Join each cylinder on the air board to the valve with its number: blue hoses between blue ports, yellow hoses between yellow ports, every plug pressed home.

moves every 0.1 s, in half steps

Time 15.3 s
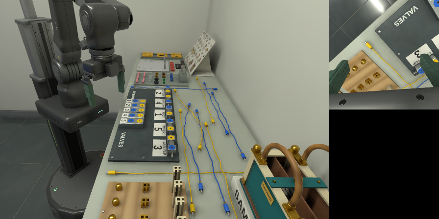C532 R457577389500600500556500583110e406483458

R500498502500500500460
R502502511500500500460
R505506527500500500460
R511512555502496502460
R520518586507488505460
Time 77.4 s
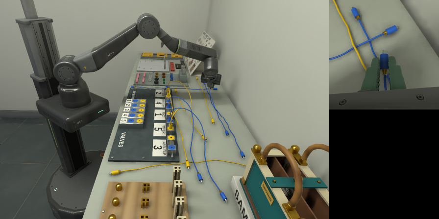C532 R576625530526576560594495466012e480537492

R433402470447490491500
R425412465433488489500
R418422461425486485500
R411436456424482485500
R404448452425478485500
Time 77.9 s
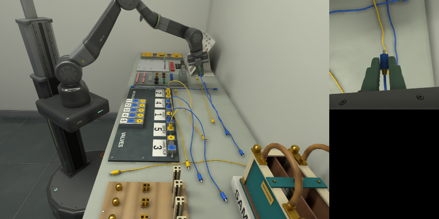C532 R554604520532595508595469491012e456509501

R398464447427474487500
R394478446429468488500
R396490449431464490500
R396498449436460491500
R398506449442458495500
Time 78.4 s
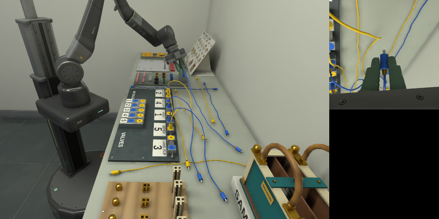C532 R526601506547581464585470542012e435495503

R398512449447456498500
R400530449455454503500
R408550451461456511500
R434580460470468516500
R465598471478482520500
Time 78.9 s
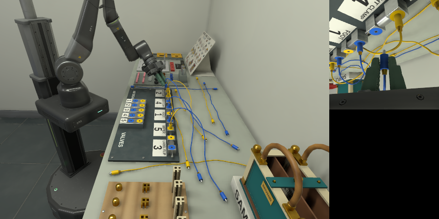C532 R504615494556570456564498577012e432493501

R500584469487492514500
R523554466497498505500
R527526469
R520506480
R510498490
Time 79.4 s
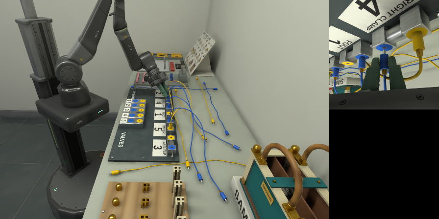C532 R509625487553571454563503578012e445500500

hold
hold
hold
hold
R500502500
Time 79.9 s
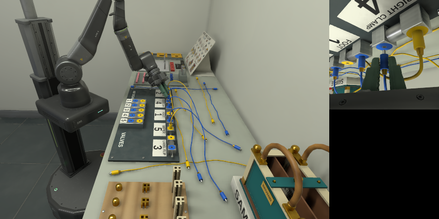C532 R509625487554571454563503578012e446500500

R502506500498500500500
R500508500
R498508500
R498512498
R500518498
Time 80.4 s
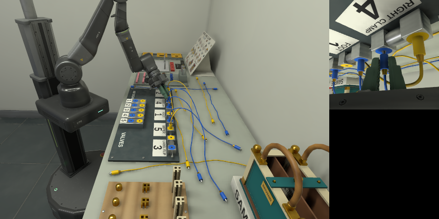C532 R509628488554570453563504578012e448502501

R500522498
R501528496
R501530496
R501532496
hold
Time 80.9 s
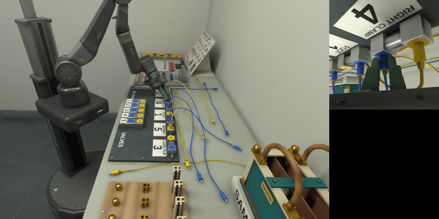C532 R509629488556568452563503578012e451504502

R501524496
hold
hold
R500514498502500502500
R500504500500500500500
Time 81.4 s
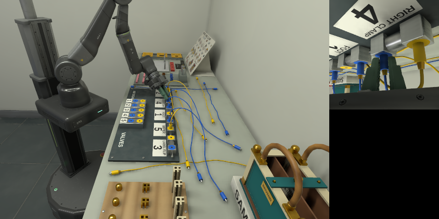C532 R509629488556567452563503578012e451505502

R500498500
R500494500
hold
hold
R498494500500500498510
R498494500500500498509
